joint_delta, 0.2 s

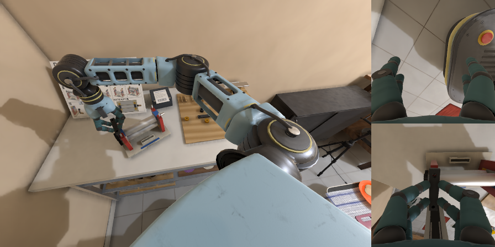R joints 91 20 -85 79 -90 96 -24, 520 -59 967, 0 0 -100, -13 -99 0, 12, tips 19 -12 130, 19 16 131, -19 15 131, -19 -14 130. L joints -14 22 -45 43 -163 18 -57, 92 291 373, 0 0 -100, 0 -100 0, 112, tips 19 66 131, 19 -66 131, -19 -66 131, -19 66 131. Torso joints 661. Base. Head -44 52. Camera 107 -52 1355, 44 -44 -78, -70 -72 0

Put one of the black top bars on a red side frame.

R499505500507499499502488t500512495i500480491m500481491r500517492 B500500500
